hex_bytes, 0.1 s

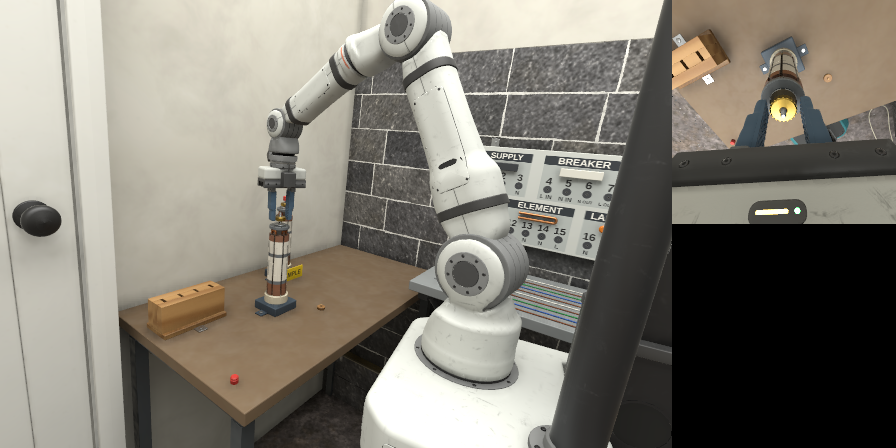R -126 194 885, 0 100 0, 84 0 55, 34. Base. Camera 450, 2 23 97, 100 -9 0

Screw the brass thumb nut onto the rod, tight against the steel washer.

801800808800800800B12800800800
